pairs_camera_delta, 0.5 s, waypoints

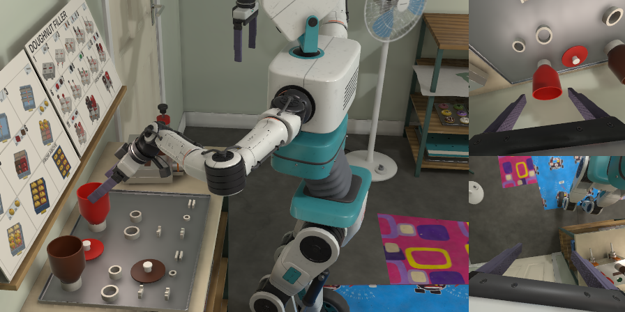R 39 -374 2214, -1 85 52, -37 48 -80, 128. L -370 84 1735, -68 53 51, -22 51 -83, 109. Base. Camera 1128, 1 -85 -52

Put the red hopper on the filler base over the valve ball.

R: position x=+0 y=+0 z=+0 | L: position x=-9 y=+10 z=+8 rotation rx=+0.3 ry=-0.6 rz=+0.9 | base forward=+0 left=+0 turn_left=+0.0
